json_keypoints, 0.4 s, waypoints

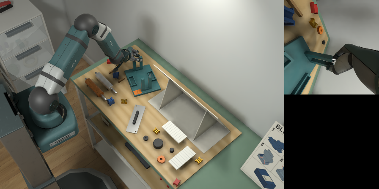R 658 243 110, 67 -27 -69, 38 93 0, 0, tips 15 37 124, 16 59 125, 7 44 66. Base. Camera -34 -896 1467, 32 53 -78, 84 -55 -2
{"arm": {"points": [577.5, 275.3, 193.2, 653.8, 233.3, 110.1, 661.4, 251.8, 110.1], "thumb": [15.1, 36.7, 124.0], "index": [15.8, 58.7, 125.0], "middle": [6.7, 44.2, 66.3]}, "base": [0.0, 0.0, 0.000]}

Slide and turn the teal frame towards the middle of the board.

{"arm": {"points": [584.9, 275.6, 201.9, 661.3, 233.7, 118.8, 668.9, 252.3, 118.8], "thumb": [21.2, 78.0, 99.3], "index": [24.6, 19.4, 100.1], "middle": [6.7, 44.1, 63.3]}}
